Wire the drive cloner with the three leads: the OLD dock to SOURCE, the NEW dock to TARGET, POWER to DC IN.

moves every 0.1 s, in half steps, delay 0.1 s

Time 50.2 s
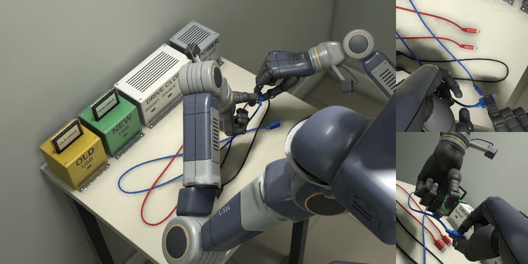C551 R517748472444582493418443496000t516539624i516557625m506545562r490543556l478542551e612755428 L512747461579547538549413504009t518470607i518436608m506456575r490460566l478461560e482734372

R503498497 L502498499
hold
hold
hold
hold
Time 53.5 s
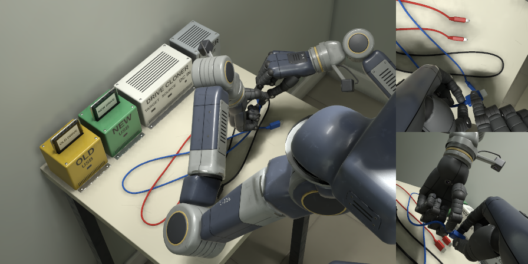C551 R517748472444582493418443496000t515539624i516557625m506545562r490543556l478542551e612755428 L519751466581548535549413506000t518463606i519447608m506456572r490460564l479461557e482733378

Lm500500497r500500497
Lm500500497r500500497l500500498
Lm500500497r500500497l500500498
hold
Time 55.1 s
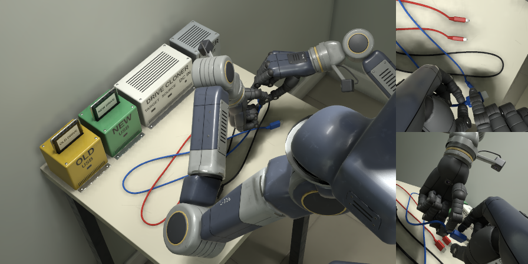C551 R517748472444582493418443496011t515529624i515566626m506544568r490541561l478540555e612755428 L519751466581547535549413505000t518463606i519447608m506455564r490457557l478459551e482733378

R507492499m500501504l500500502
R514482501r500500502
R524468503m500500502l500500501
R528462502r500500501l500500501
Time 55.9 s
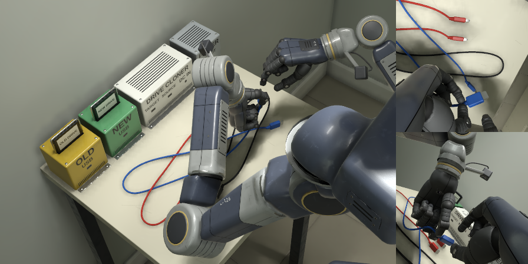C551 R523739473443582493418443496011t515528625i515566626m506543574r490540566l478539559e608754428 L519751466580549535550414506000t517463606i519447608m507455563r490457556l478458551e482732378

R473502512500494513500 L482500491491486521500
R456504519500494516500e448490497 L470504486488480529500
R438504526501492520500e429484500 L455508481486476536500
R422504532502492521500e421478509 L440512475483474538500
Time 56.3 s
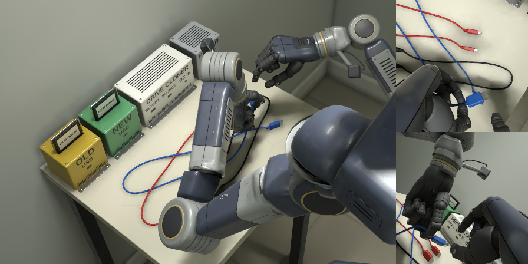C551 R517739476437577491423436492011t515528625i515565626m506543574r490540566l478539559e603753428 L514752464568562539561423517000t517463606i519447608m507455563r490457556l478458551e479730379

R414504538502494521500e416470518 L429516471481474540500
R413504539504494520500 L423518471483474538500t501496498i501505498m500500502r500500501l500501501
R417504536503494519500 L419520472484476537500e483478496
R422504534501494517500 L416520471484476537500e482476497
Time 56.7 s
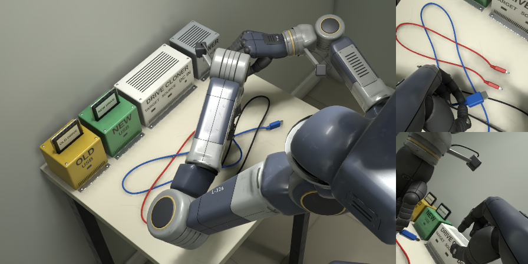C551 R498740484426566488435425487011t515528625i515565626m506543574r490540566l478539559e585747431 L497756458539583540574446539000t517463606i519447608m507455563r490457556l478458551e475725380

R425504532501494517500 L410522471483474538500e484478500
R434504530501494517500 L410524474483474538500e488482505
R444504526501494517500 L413526477484474537500e492484509
R457504520503496516500 L416526481486478533500e493486511
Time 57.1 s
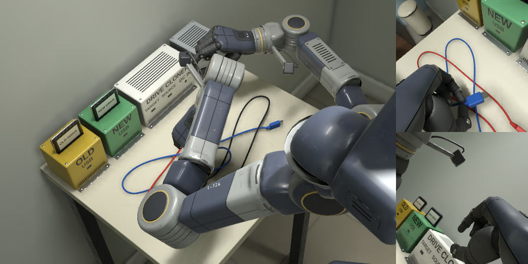C551 R481741491419556484446417483011t515528625i515565626m506543574r490540566l478539559e572739440 L476762452507594533576474559000t518464607i519448608m507455565r490457557l478459552e472721379

R472502513503496513500 L420524486488482529500e493488511
R484500506501498510500 L433520491491488521500e495490510
R491498505501498507500 L449516498496492511500e497492505
R497498503501498504500 L466512500
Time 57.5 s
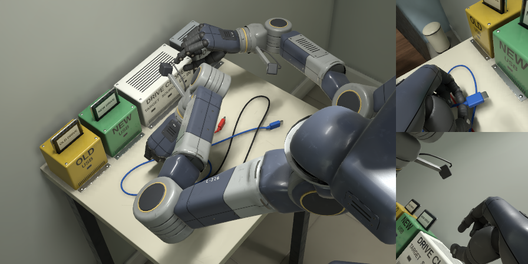C551 R473741494414548482455413481011t515528625i515565626m506543574r490540566l478539559e568733448 L458768449483596524571495571000t518464607i519448608m507455565r490457557l478459552e471718381

L480508501
L491502502
L498498501
R503500497
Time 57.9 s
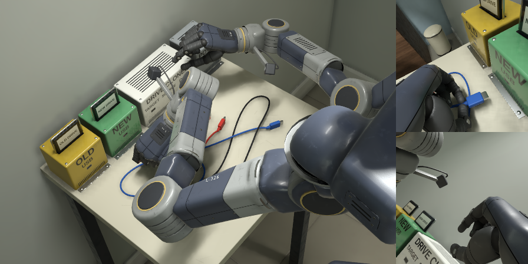C551 R472741495413546481457412480011t515528625i515565626m506543574r490540566l478539559e567732449 L452770449481595523570496572000t518464607i519448608m507455565r490457557l478459552e470717381

hold
hold
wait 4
L500498503498498504500
L494498508497496505500
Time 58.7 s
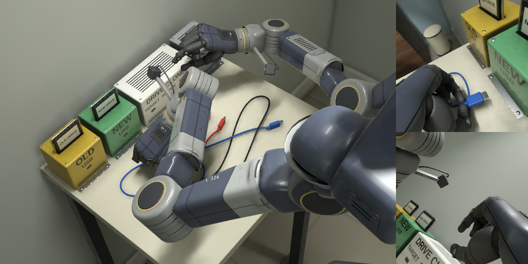C551 R472741494413547481457412480011t515528625i515565626m506543574r490540566l478539559e567732449 L452770449481595523570496572000t518464607i519448608m507455565r490457557l478459552e470717381

L486498514495494507500
L481496518492490509500
L480498520492490509500
L481498518495492510500
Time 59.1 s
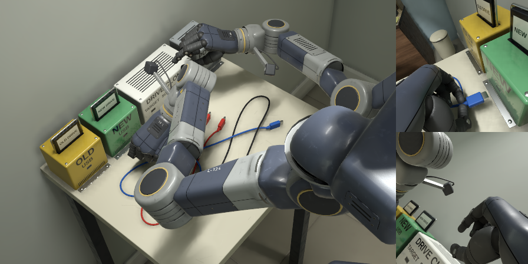C551 R472741494413547481457412480011t515528625i515565626m506543574r490540566l478539559e567732449 L448770452474595517565504576000t518464607i519448608m507455565r490457557l478459552e471716387

L485498513
L489498509
L494498508
L495496507500500500500
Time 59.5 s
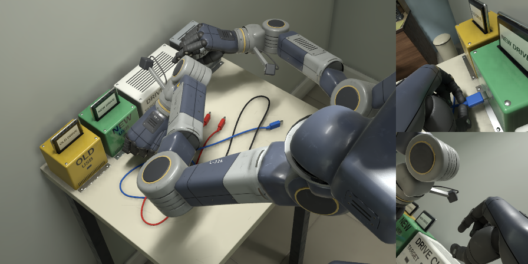C551 R472741494413547481457412480011t515528625i515565626m506543574r490540566l478539559e567732449 L444770455471595515563507577000t517464606i519448608m507455565r490457557l478459552e472715393

L494496505
L494498505
hold
L498498504
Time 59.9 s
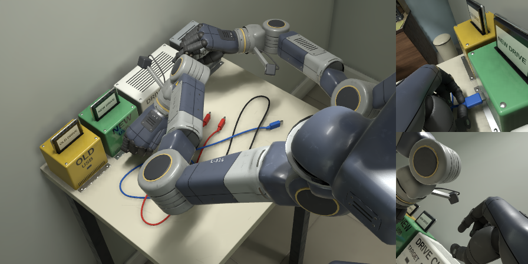C551 R472741494413546481457412480011t515528625i515565626m506543574r490540566l478539559e567732449 L443770456471595515563507577000t517464606i519448609m507455565r490457557l478459552e472715393

Lt501494497i501506496m500500499r500500499
hold
Lt502493497l500499499
L498496504497500503500t502491496i502509495
L497496505495500507500t502491495i502509494l501500500
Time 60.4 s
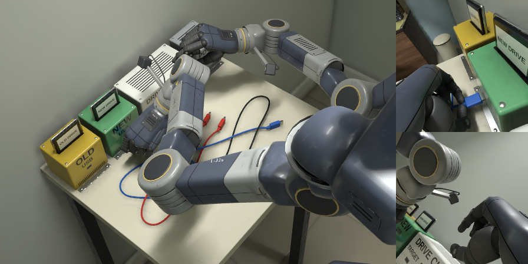C551 R472741494413546481457412480011t515528625i515565626m506543574r490540566l478539559e567732449 L443770456471595515563507577000t516464606i519448608m507455564r490457557l478459552e472715393

L495496507t502490495i502510494
L494496508m500500499
L492496509
L489498512e499488514
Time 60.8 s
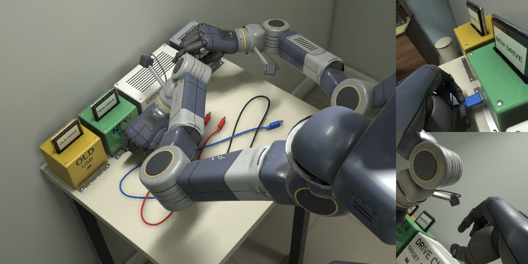C551 R472741494413546481457412480011t515528625i515565626m506543574r490540566l478539559e567732449 L443770456469594512562511577000t516463606i519447609m507455564r490457556l479459551e473715395

L489498515
L486496517
L487498516
L484496519
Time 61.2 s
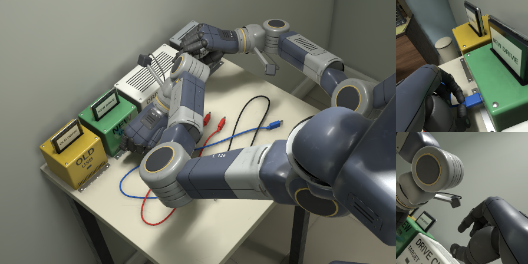C551 R472741494413546481457412480011t515528625i515565626m506543574r490540566l478539559e567732449 L442770457469594512562511578000t516463606i519447609m507455563r490457556l479459551e473714396

L481496518501502502500
L481498518
L480498517
hold
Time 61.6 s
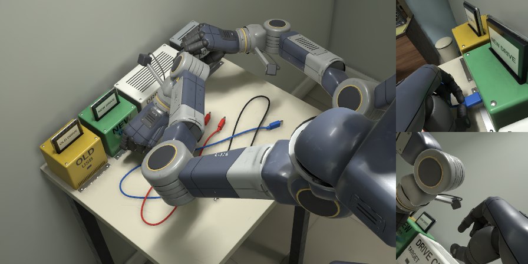C551 R473741494413546481457412480011t515528625i515565626m506543574r490540566l478539559e567732449 L442770457469594511562511577000t517463606i519447609m507455563r490457556l479459551e473713397

hold
L494496502
L508494491l500499500
L509498489t502494496i501506495m500500502r500500501l500500501
Lt501501499i500497497m500501507r500503504l500501503
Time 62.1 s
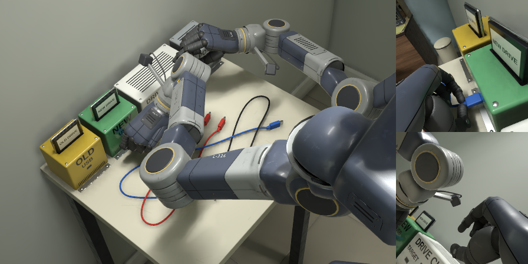C551 R472742495414547481457412480011t515528625i515565626m506543574r490540566l478539559e567732450 L443769457469594513563511577000t517463606i519447609m507455563r490457556l478458551e472714395

L508494494t500506501i498491499m500501507r500502506l500501505
Lt500507501i499489500l500501504
Li499492501m500500502r500500503
Lt500502500i500497500m500500502r500500502l500500502
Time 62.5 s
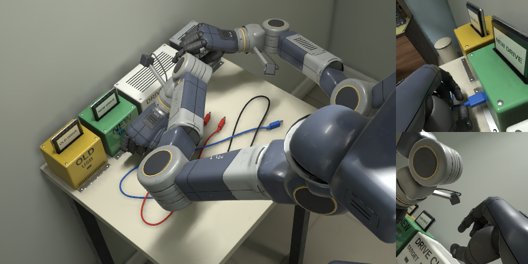C551 R472741494413546481457412480011t515528625i515565626m506543574r490540566l478539559e567732449 L443769456469594513563511577006t518469607i518438608m507456570r490459562l478460556e472714394

Lm500500504r500500502
Lr500500502l500500502
L506492498r500500502
L509484495
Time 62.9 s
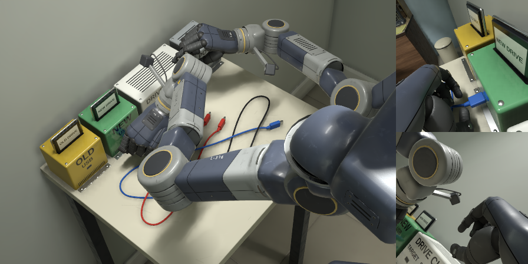C551 R472742495413547481457412480011t515528625i515565626m506543574r490540566l478539559e567732449 L443769456469594512563511577008t518470607i518436608m507457574r490460565l478460558e472714394

L515472490r500500501l501501501
L522462486
L528456484e489486493
L530456483e488480495
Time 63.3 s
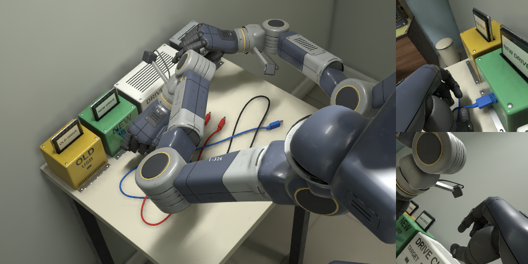C551 R472741494413547481457412480011t515528625i515565626m506543574r490540566l478539559e567732449 L447763454469594513563511577008t518470607i518436608m507457574r490460566l479461559e470713392

L524462485e485466497
L518474487e481454503
L510488494e487466503
L506496498
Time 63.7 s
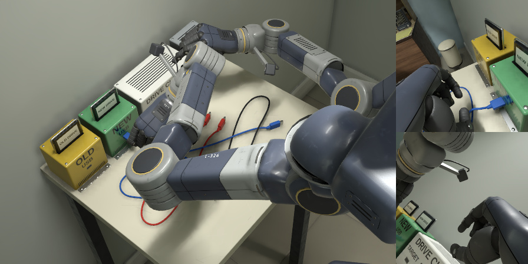C551 R472741494413546481457412480011t515528625i515565626m506543574r490540566l478539559e567732449 L451756451468594513563511577008t518470607i518436608m507457574r490460566l479461559e468706391

hold
hold
R506498498497506497500
R512500495494512492500
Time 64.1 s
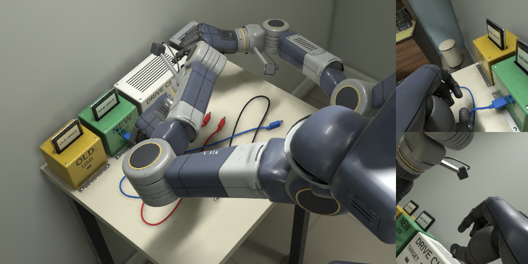C551 R472741494413547481457412480011t515528625i515565626m506543574r490540566l478539559e567732449 L451756451469594513563511577008t518470607i518436608m507457574r490460566l479461559e467705392

R518502490491518486500
R527504485489526481500
R537504482484534474500
R547506479481540469500
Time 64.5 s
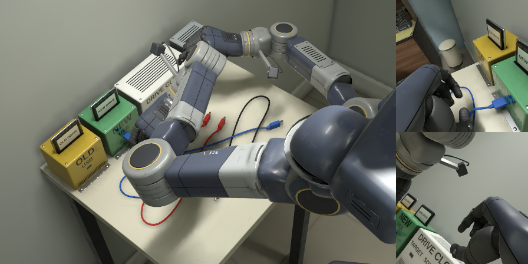C551 R476743493417554489446416492011t515528625i515565626m506543574r490540566l478539559e571738439 L451756451469594512563511577008t518470607i518436608m507457574r490460566l479461559e467705392

R557510475481542469500e562536424
R565510474481544469500e560526429
R569512473481544469500e554516434
R572514471480542470500e541504434
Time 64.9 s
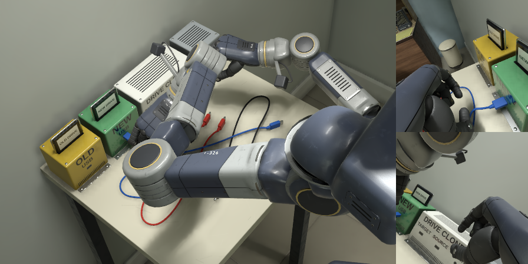C551 R490746488433574506429434526011t515528625i515565626m506543574r490540566l478539559e588747418 L451756451469594512563511577008t518470607i518436608m507457574r490460566l479461559e467705392

R572518471480540470500e524490430
R571520472481540469500
R571524472480540467500
R572528471479542466500
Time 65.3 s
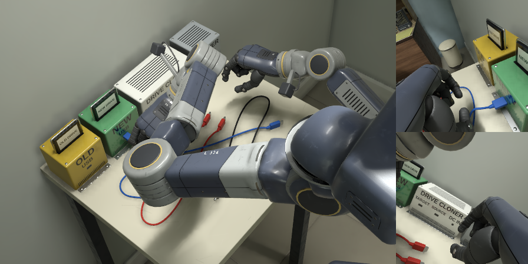C551 R506750482454588513430455556011t515528625i515565626m506543574r490540566l478539559e592743402 L451756451469594512563511577008t518470607i518436608m507457574r490460566l479461559e467705392

R572530471478544464500
R566530473476542465500
R557532475477540467500
R550534479480538467500
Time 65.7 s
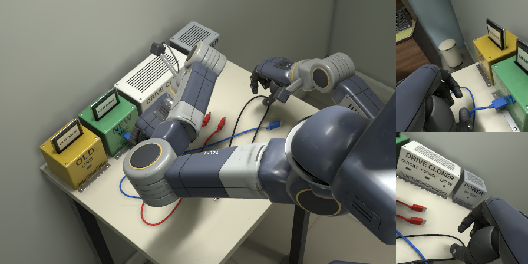C551 R519756478477597510442478579011t515528625i515565626m506543574r490540566l478539559e588733390 L451756451469594512563511577008t518470607i518436608m507457574r490460566l479461559e467705392

R539532481484532474500
R528528487487524482500e478468487
R519520492493514488500
R512514495496506493500
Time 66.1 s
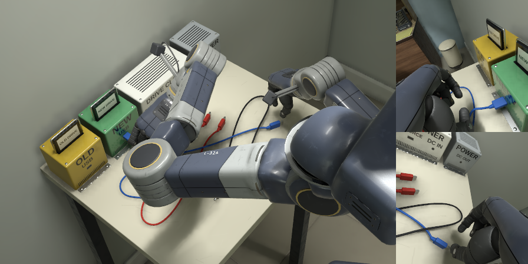C551 R529763474498600501462498592011t515528625i515565626m506543574r490540566l478539559e583723384 L451756451469594512563511577008t518470607i518436608m507457574r490460566l479461559e467705392

hold
R503502497
hold
hold
R496508498
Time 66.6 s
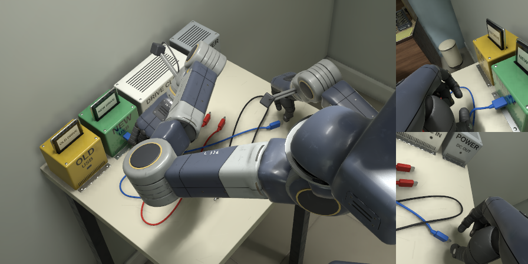C551 R530764473500600500463500593011t515528625i515565626m506543574r490540566l478539559e583723384 L451756451469594512563511577008t518470607i518436608m507457574r490460566l479461559e467705392

R492516496
R488524495
R486526493
R490526495
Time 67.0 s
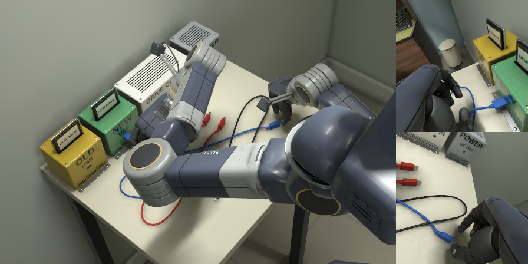C551 R528769472500600500463500593011t515528625i515565626m506543574r490540566l478539559e583724384 L451756451469594512563511577008t518470607i518436608m507457574r490460566l479461559e467705392

R497522497
R499516498498500501500
R500510497
hold
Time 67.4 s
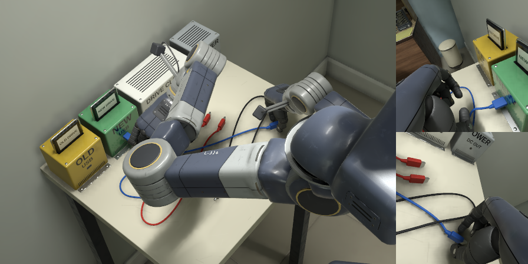C551 R526773472500600500463500593011t515528625i515565626m506543574r490540566l478539559e584725385 L451756451469594512563511577008t518470607i518436608m507457574r490460566l479461559e467705392

R503500500
Rt500505500i500494500
hold
Rt500505500i501493500
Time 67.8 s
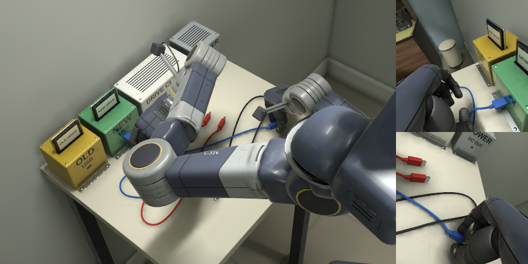C551 R526773472500600500463500593005t515532625i515561626m506543574r490540566l478539559e584726385 L451756451469594512563511577008t518470607i518436608m507457574r490460566l479461559e467705392

Rt500505500i501493500
Rt500505500i501493500
Rt500505500i501493499
Rt501503499i501495498
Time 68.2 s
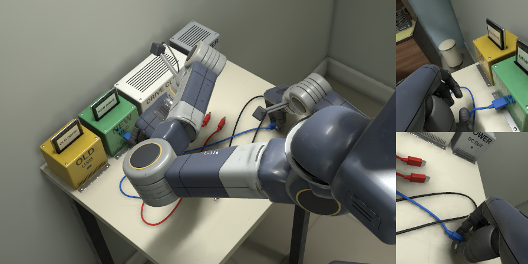C551 R526773472500600500463500593000t515535625i516556627m506543574r490540566l478539559e584726385 L451756451469594513563511577008t518470607i518436608m507457574r490460566l479461559e467705392

Rt501508497i502491496m500500498r500500499l501501499
Rt501513495i502487495m500500497r500500497l501501497
Rt501514495i502486495m500500497
Rm500500497r500500497l501500497
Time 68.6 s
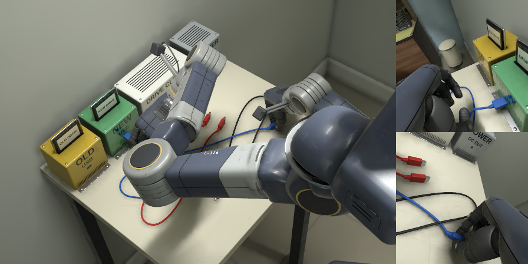C551 R526773472500600499463500593000t515536624i516555626m506543572r490540563l479540557e584726385 L451756451469594512563511577008t518470607i518436608m507457574r490460566l479461559e467705392

R502496499m500500497r500500497
R502494499m500500497l500500498
R503486500m500500497r500500497l500500498
R503478500
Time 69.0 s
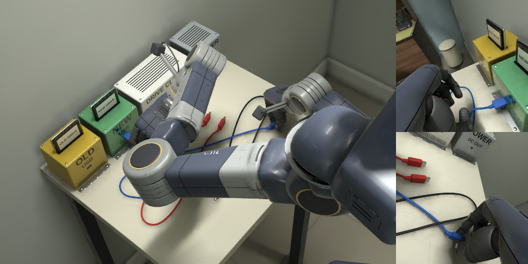C551 R526773471500600499463500593000t515536624i516555626m506543568r490540561l479540555e584725385 L451756451469594512563511577008t518470607i518436608m507457574r490460566l479461559e467705392

R503466500t502513496m500500497r500501497l500501498
R503460500
R503468500m500500497r500501498l500501498
R502480499e489486496
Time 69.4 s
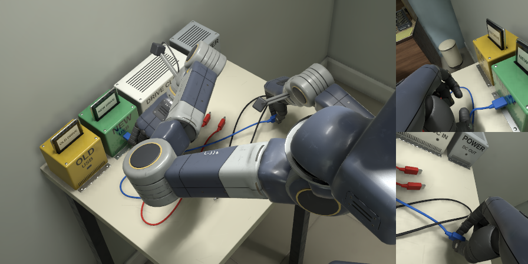C551 R526765472500600500463500593000t515536624i516555626m507544565r490541558l478541552e582723384 L451756451469594513563511577008t518470607i518436608m507457574r490460566l479461559e467705392

R503490500
R503496500m500501499r500501499l500501499
hold
hold
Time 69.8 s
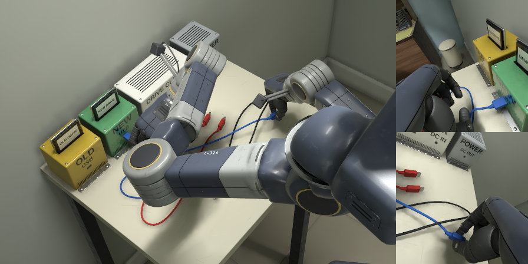C551 R526764472500600500463500593000t515536624i516555626m507544563r490542556l478542551e581721384 L451756451469594512563511577008t518470607i518436608m507457574r490460566l479461559e467705392

R503498500500494500500t504519493i504480492r499501500 Lt500501500i500499500
R503496500501488502500t504523490i504476489
R501494502501478502500t504525490i505475489
R497492503501468502500r500501499
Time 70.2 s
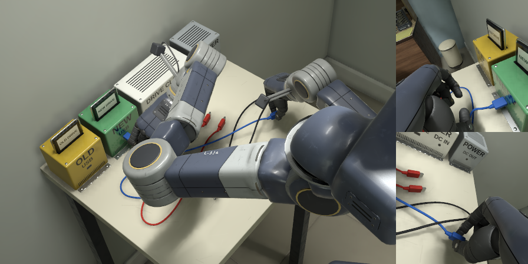C551 R526763472499600500457500590000t515537624i516554626m507545563r490543556l478542551e581722384 L451756451469594512563511577009t518470607i518436608m507456574r490460566l479461559e467705392

R495490507503458503500i505475488
R492488509504452505500
R489486512505452506500
R485486513508454509500
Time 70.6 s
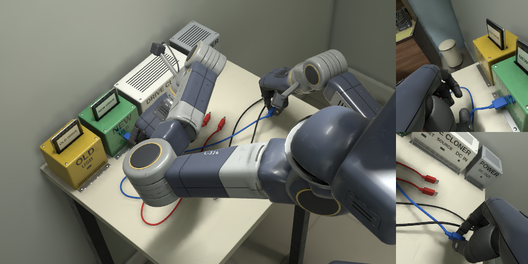C551 R524761473497600502431497572000t515536624i516554626m507545563r490543556l478542550e582727388 L451756451469594513563511577009t518470607i518436608m507456574r490460566l479461559e467705392

R481486518507454512500e490530545 L503498500505500496500
R477486522509452516500e484528553 L507496502511502491500
R474486525508454522500 L518492509520504483500
R471486527506456526500 L528490518528508474500
